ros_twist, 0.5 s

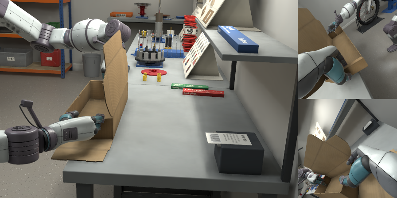R 640 -199 811, 1 99 -11, 100 -1 2, 30, tips 30 23 153, 25 94 155, 9 54 91. L 650 228 778, 2 5 -100, 1 100 5, 7, tips 22 -40 153, 23 -78 154, 9 -56 77. Base. Camera 867 -1323 1221, -3 96 -29, 100 5 4

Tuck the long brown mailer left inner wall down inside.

right_twist: {linear: {x: 0.000, y: 0.000, z: 0.000}, angular: {x: 0.00, y: 0.00, z: 0.00}}
right_gripper: {position: 0.038}
right_thumb: {thumb_x: 0.000, thumb_y: 0.000, thumb_z: 0.000}
right_index: {index_x: 0.000, index_y: 0.000, index_z: 0.000}
right_middle: {middle_x: 0.000, middle_y: 0.000, middle_z: 0.000}
left_twist: {linear: {x: 0.000, y: 0.001, z: 0.033}, angular: {x: -0.05, y: 0.00, z: 0.00}}
left_gripper: {position: 0.000}
left_thumb: {thumb_x: 0.000, thumb_y: 0.000, thumb_z: 0.000}
left_index: {index_x: 0.000, index_y: 0.000, index_z: 0.000}
left_middle: {middle_x: 0.000, middle_y: 0.000, middle_z: 0.000}
cmd_vel: {linear: {x: 0.000, y: 0.000}, angular: {z: 0.000}}
